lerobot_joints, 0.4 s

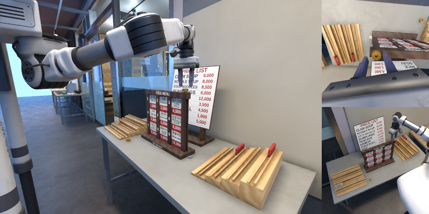R joints 59 101 -76 89 -78 103 -164, 762 -122 364, 1 1 -100, -29 96 1, 42. Torso joints 657. Base. Camera 231 -630 391, 59 79 -18, 80 -60 -1
{"j1.pos": 59.3, "j2.pos": 101.2, "j3.pos": -76.2, "j4.pos": 89.5, "j5.pos": -78.2, "j6.pos": 102.8, "j7.pos": -164.0, "grip.pos": 38, "t1.pos": 657.3, "forward.pos": 0.0, "left.pos": 0.0, "turn_left.pos": 0.0}

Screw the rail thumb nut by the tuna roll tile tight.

{"j1.pos": 59.2, "j2.pos": 100.8, "j3.pos": -76.9, "j4.pos": 90.1, "j5.pos": -78.8, "j6.pos": 102.4, "j7.pos": -163.4, "grip.pos": 38, "t1.pos": 657.3, "forward.pos": 0.1, "left.pos": 0.1, "turn_left.pos": 0.0}
